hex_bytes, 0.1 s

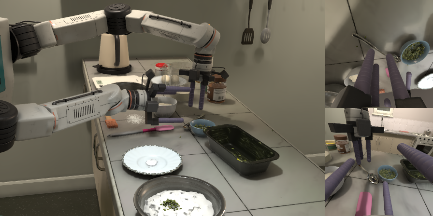R 79 464 1267, 93 10 35, 29 -80 -53, 116. L 149 512 1361, -4 100 -8, 38 -6 -92, 34. Camera 578, 1 36 93, 100 -4 0

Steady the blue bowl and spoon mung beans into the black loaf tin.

82D7E87E27B77FA8CB00080980482080D8038E9B43
